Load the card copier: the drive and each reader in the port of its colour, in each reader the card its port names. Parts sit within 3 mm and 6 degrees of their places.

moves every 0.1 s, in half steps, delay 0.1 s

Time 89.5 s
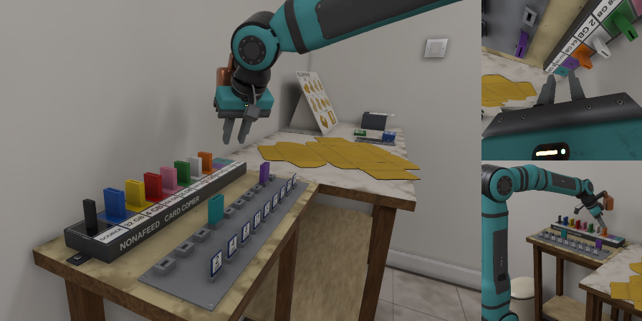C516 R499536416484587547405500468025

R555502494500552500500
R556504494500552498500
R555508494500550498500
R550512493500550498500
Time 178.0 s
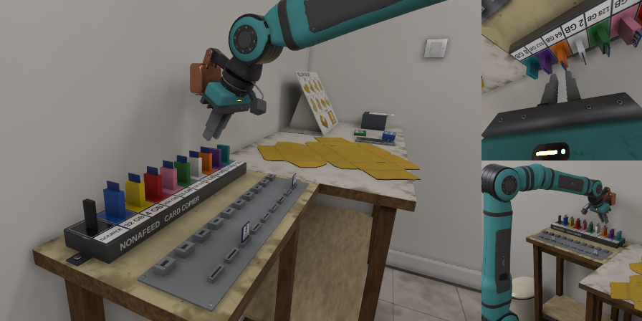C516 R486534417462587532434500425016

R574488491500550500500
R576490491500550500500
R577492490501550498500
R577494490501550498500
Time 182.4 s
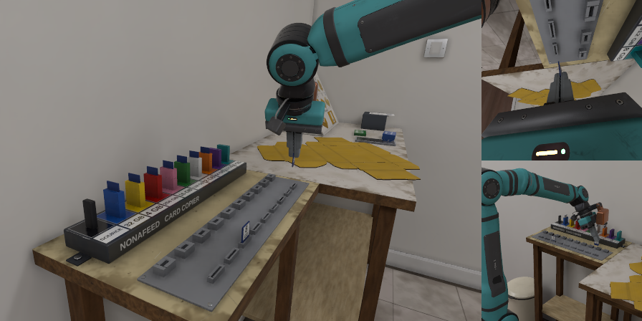C516 R532539412514587547404500529001

R437450522500450500500
R433472522500450502500
R430484526502450502500
R428492524502450502500
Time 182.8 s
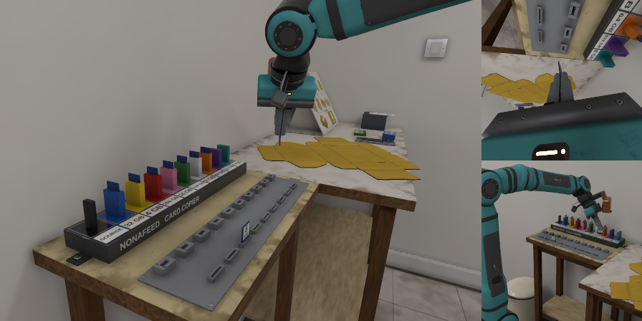C516 R523529416501587549400500501001

R428494523502450500500
R428496522500450502500
R430498522500450502500
R431500524499450502500
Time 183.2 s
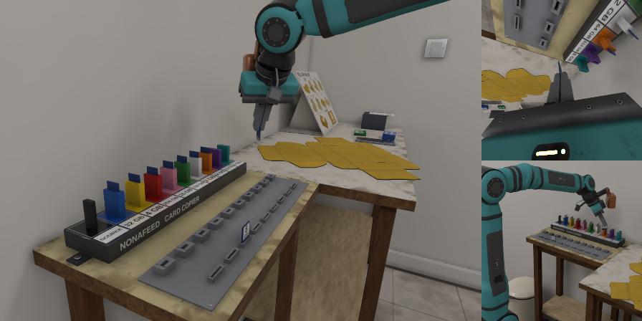C516 R511528420487587548404501472001

R429502525500450500500
R430502523500450500500
R430504524501450503500
R435506520501450503500
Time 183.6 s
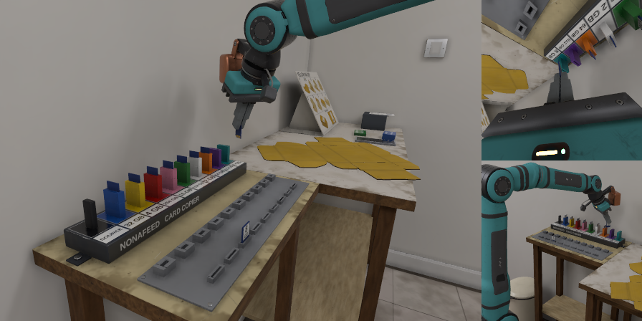C516 R499529424474587541416501446001

R441508519500450503500
R453514515500450500500
R467522510500450500500
R481526506501454502500
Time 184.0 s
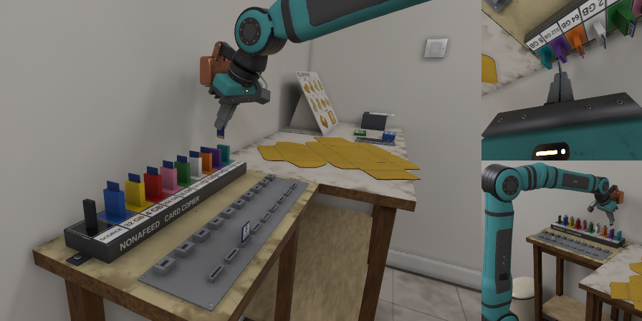C516 R489530427463587532435500424001

R491524502500462503500
R496516498499474503500
hold
R501500497500494500500
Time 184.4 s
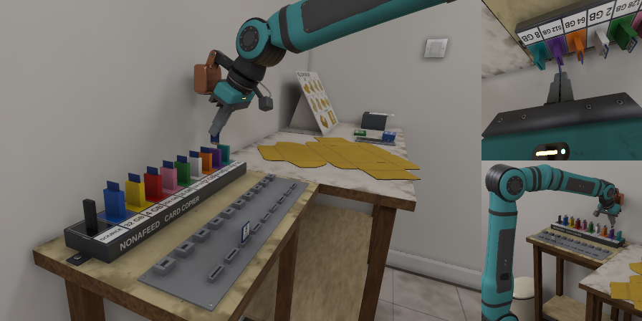C516 R486535428456587523454500411001

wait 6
R501498497
hold
hold
R502502499
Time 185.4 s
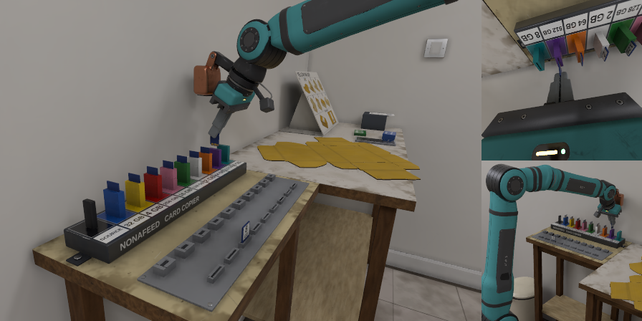C516 R486535428456587522456500410001

R502508499
R502512499
R501514497
R501516497
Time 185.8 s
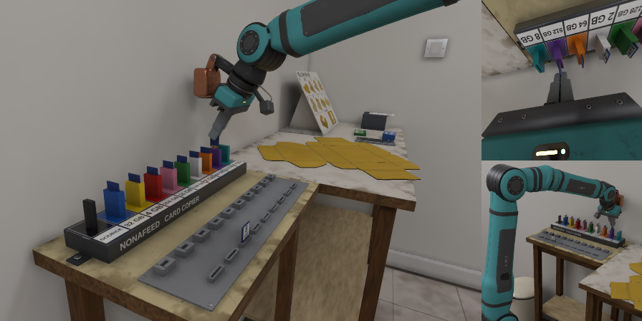C516 R486537428456587522456500410001

R501520497
R502526499
R501528497
R501522497
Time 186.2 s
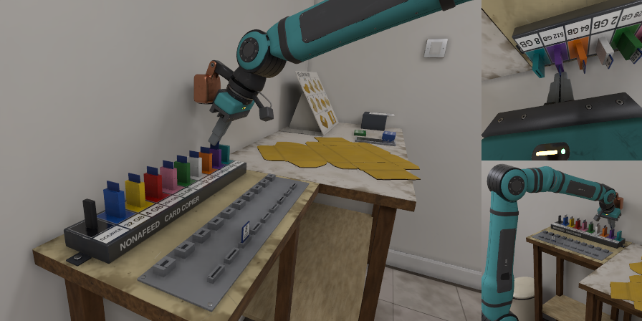C516 R486540428456587522456500410001

R501516497
R501504497
R501498497
hold
hold
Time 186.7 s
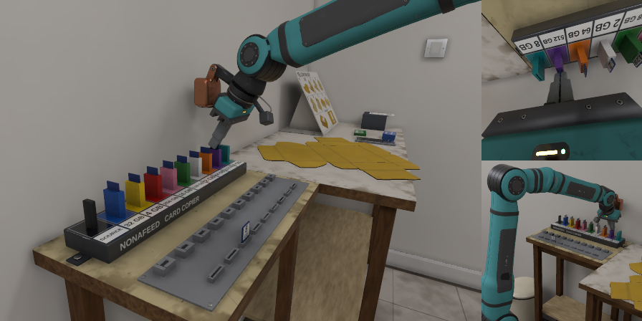C516 R486542428455587522456500410001

hold
R501498497500500500515
hold
hold
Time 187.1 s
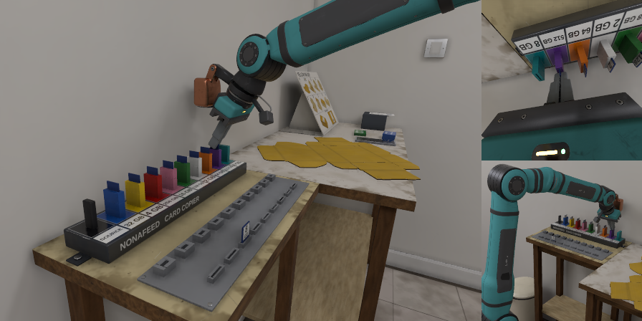C516 R486542428456587522456500410011

hold
R502492499
R502482499
R502470499500504500500
R503458496500510500500
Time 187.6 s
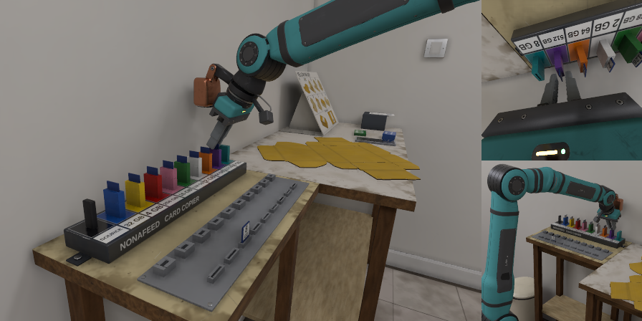C516 R486541428456587522456500410016

R503458487500520500500
R507466474500532500500
R512478455500542500500
R518486433500548500500
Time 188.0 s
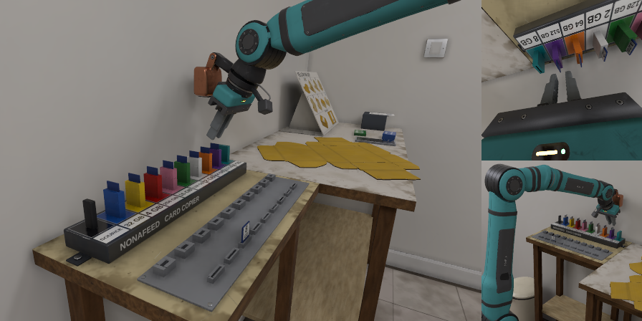C516 R486535427458587526448500415016

R524488415500550500500
R526488402500550500500
R527490395500550500500
R528490393500550500500
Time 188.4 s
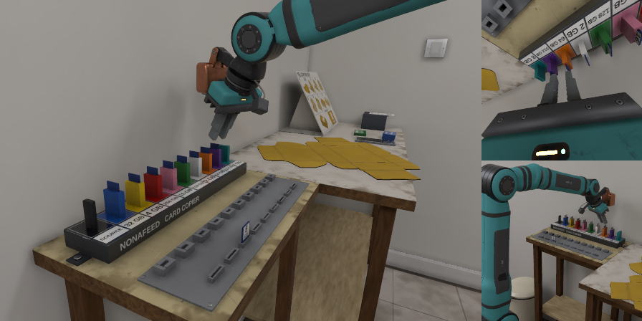C516 R489533414467587536426500432016

R530492391500550500500
R530494392500552500500
R530496390500552500500
R529498392500550500500
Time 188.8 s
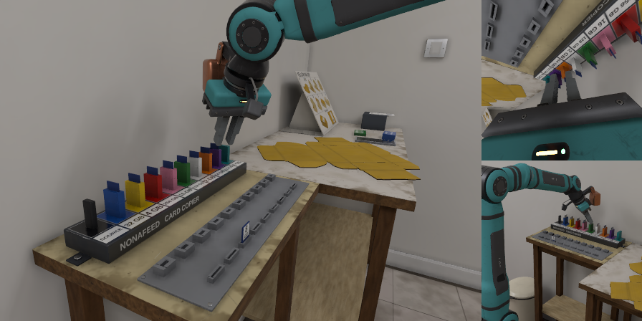C516 R494532397478587545410500456016

R528500391500550500500
R530504392499550497500
R530512392499550498500
R530526392498550498500
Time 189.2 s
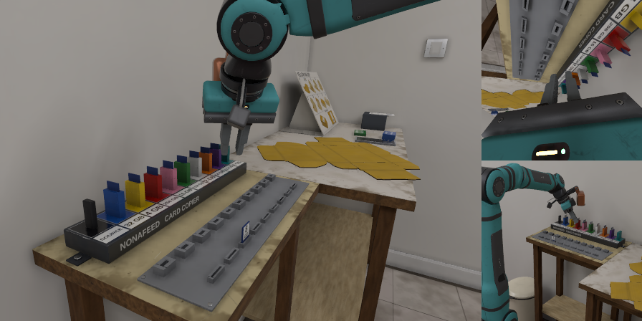C516 R498532379491586550401500483016

R528540394498550500500
R526554401498552500500
R522562415498552500500
R518568435498552498500
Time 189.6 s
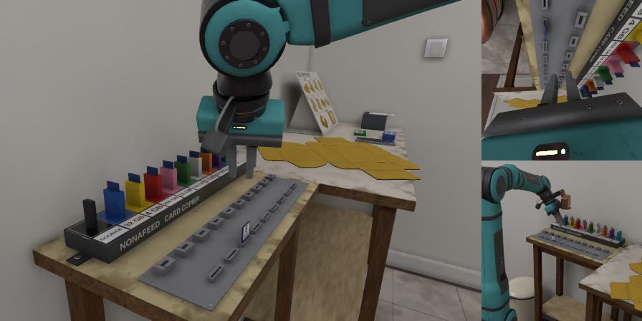C516 R503538361505586550401499512016

R514560456498546498500
R510542475498538499500
R504524488499526498500
hold
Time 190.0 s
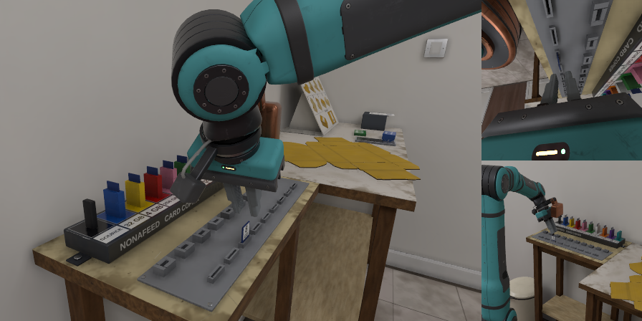C516 R505548353519586547408499538016

hold
hold
hold
hold
R503498501
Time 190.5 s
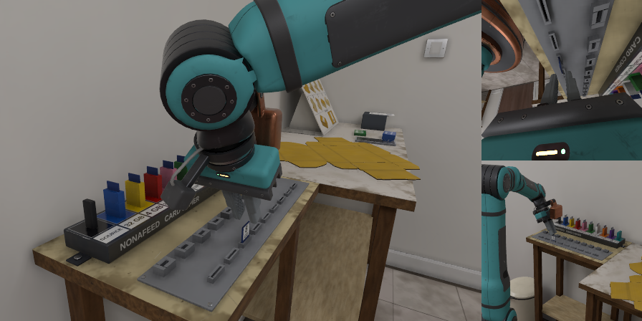C516 R505549352522586545410500544016

R504498503
hold
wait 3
R501506502
R499516503
